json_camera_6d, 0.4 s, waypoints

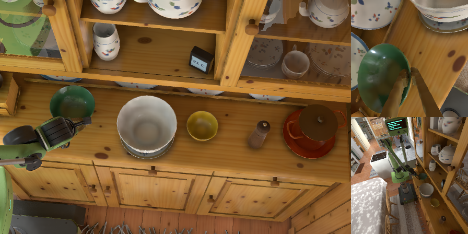R -332 23 1737, 9 -9 99, 54 84 3, 3. Camera 1727, 5 -38 -92
{"arm": {"position": [-0.332, 0.023, 1.737], "rotation": [0.835, -0.535, -0.129, 0.542, 0.840, 0.027], "gripper": 0.003}}

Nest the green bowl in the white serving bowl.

{"arm": {"position": [-0.233, 0.012, 1.639], "rotation": [0.851, -0.508, -0.133, 0.508, 0.861, -0.037], "gripper": 0.000}}
